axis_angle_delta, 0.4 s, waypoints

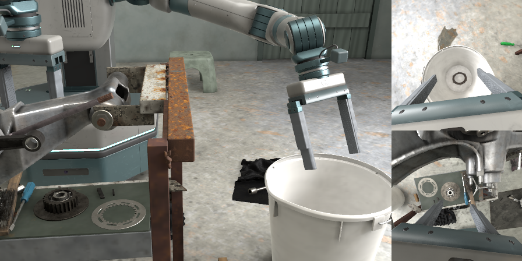R 677 71 415, 0 0 -100, -26 -97 0, 84. L 673 667 327, 36 21 -91, 50 -87 0, 128. Camera 1438 332 701, -93 6 -38, 6 100 0

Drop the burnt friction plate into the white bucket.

right position: 0.0 0.0 0.0
left position: -0.9 -0.5 2.4; rotation: 0.46 -0.71 -0.54 0.1
